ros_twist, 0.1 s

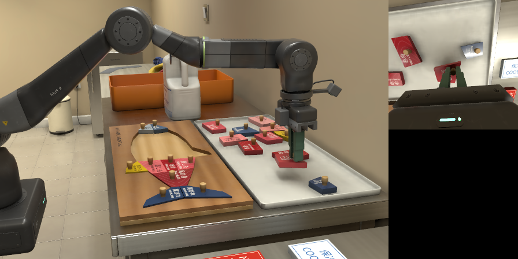R 782 -187 69, 5 0 -100, 0 -100 0, 12. Base. Camera 372 -1033 417, 19 94 -30, 98 -20 -2

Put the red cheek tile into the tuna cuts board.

twist: {linear: {x: -0.149, y: 0.172, z: 0.067}, angular: {x: 0.00, y: 0.00, z: -0.38}}
gripper: {position: 0.000}
cmd_vel: {linear: {x: 0.000, y: 0.000}, angular: {z: 0.00}}
